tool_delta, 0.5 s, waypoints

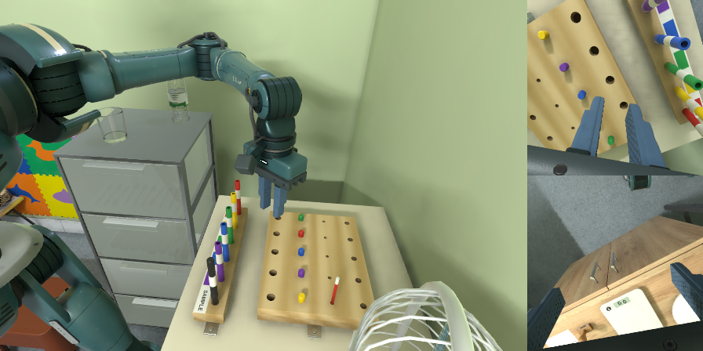R -314 171 -75, 0 100 0, 38 0 92, 110. L 21 358 449, 0 100 0, -70 0 72, 24. Base. Camera 483, 1 54 84, 100 -2 0

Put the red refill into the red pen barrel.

R500500500 L505340523501500500500 B500500500
